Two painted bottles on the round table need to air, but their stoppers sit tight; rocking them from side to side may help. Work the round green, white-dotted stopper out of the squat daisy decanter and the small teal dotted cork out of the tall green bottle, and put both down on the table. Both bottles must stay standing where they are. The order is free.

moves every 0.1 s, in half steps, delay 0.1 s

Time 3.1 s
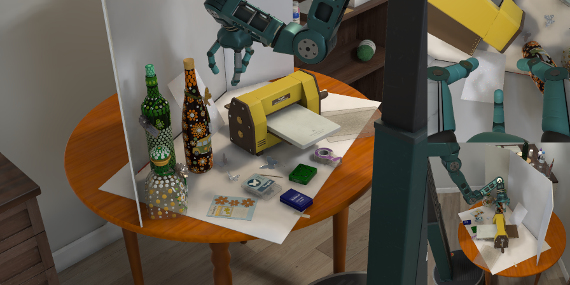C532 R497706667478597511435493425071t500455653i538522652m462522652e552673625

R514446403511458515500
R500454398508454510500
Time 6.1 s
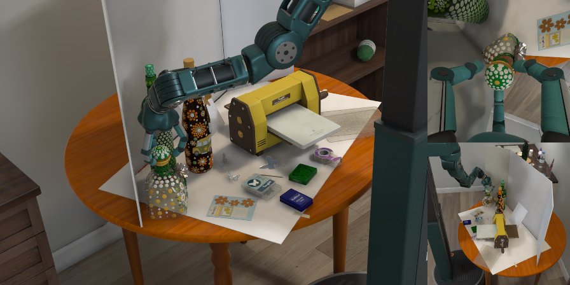C532 R447727602492599513551515415057t500462653i532518652m468518652e523660600

hold
Rt500503500i498499500m502499500
R500500500t500509500i493496500m507496500
Rt500503499i496498499m504498499
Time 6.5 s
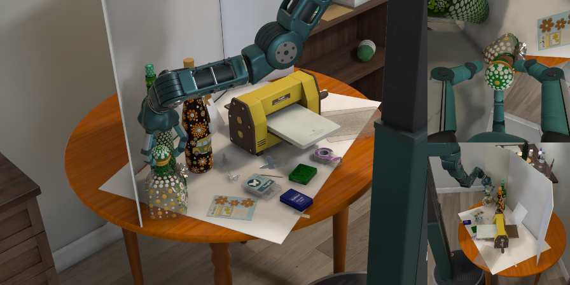C532 R447727602492599513551515415055t500464653i531518652m469518652e523660600

R498500499t500513496i483490494m517490494
Rt500504500i497498500m499500500
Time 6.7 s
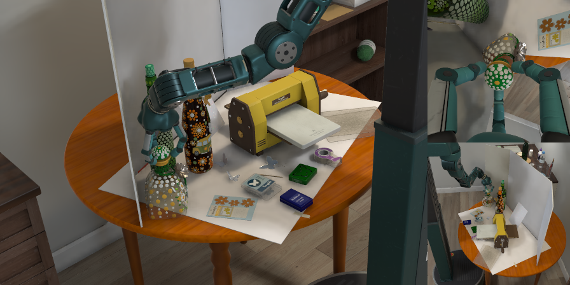C532 R447727602492599513551515415044t500470652i525515651m473515652e523659600

Rt500501500i498499500m503498499
Rt500513495i483490492m518489492
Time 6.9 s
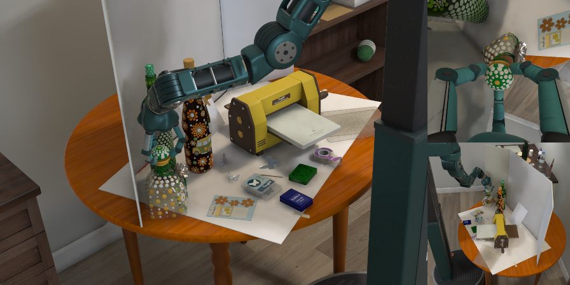C532 R447727602492599513551516415044t500470652i526515652m472516652e523659600

Rt500525488i469482481m533481481
R500500500504500501500t500530485i464480476m537479476
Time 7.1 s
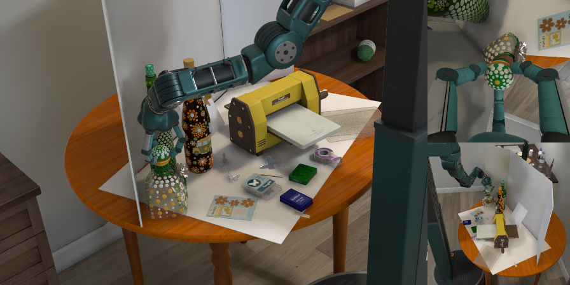C532 R447727602492599513551515415041t500471652i524514651m474515652e523659600

R502500497514500507500
R503502495524500514500
